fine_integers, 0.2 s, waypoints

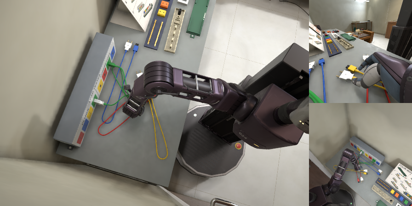R 147 -503 866, -38 -57 -73, -83 56 0, 15, tips 13 20 105, 13 59 105, 6 36 63, -8 34 56, -18 33 50. Base. Camera 474 -284 1915, -26 -11 -96, -59 80 6
14722,-50274,86616,11528,-21549,4511,1492,1262,1987,10466,1301,5856,10501,563,3623,6275,-787,3355,5558,-1794,3284,4985,0,0,0

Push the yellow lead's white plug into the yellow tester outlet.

13809,-51565,83616,11382,-21624,4600,1481,1249,1958,10470,1275,5851,10583,561,3623,6283,-793,3358,5599,-1787,3274,5021,4,-2,0
